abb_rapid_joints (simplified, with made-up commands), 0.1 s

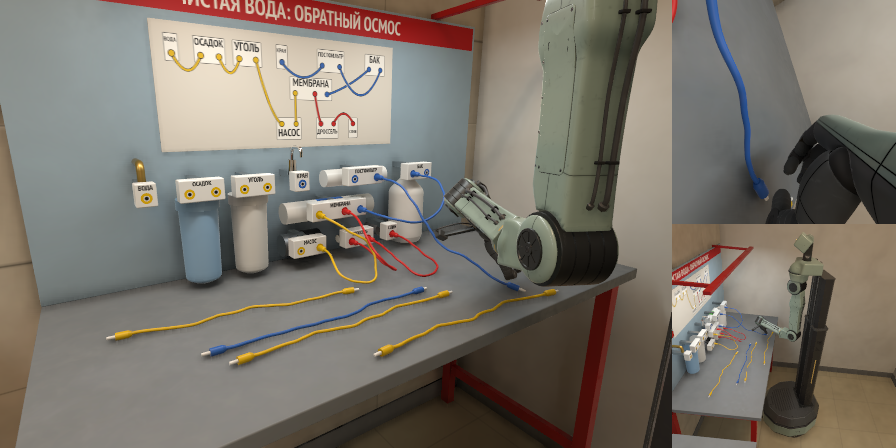R joints 44 -8 106 -47 -83 33, 220 -366 39, -50 -8 -86, 6 -100 6, 11, tips 22 35 128, 23 78 130, 8 53 90, -14 48 80. Torso joints 724. Base. Camera -41 609 396, 64 -73 -24, -76 -65 -1
MoveAbsJ [44.3,-8.5,106.3,-47.4,-83.3,32.5], v10, fine, tool0;
g_MoveTo 11.1;
Set_thumb [22.3,35.0,128.4];
Set_index [23.3,77.7,130.3];
Set_middle [8.2,52.7,89.7];
Set_ring [-13.5,48.3,80.0];
Set_torso [723.9];
Set_base [0.0,0.0,0.0];

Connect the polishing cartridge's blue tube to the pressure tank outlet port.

MoveAbsJ [48.1,-12.8,109.7,-40.6,-73.3,31.3], v300, fine, tool0;
g_MoveTo 11.3;
Set_thumb [22.0,34.6,128.8];
Set_index [23.4,77.7,130.2];
Set_middle [8.2,52.7,89.9];
Set_ring [-13.5,48.3,80.2];
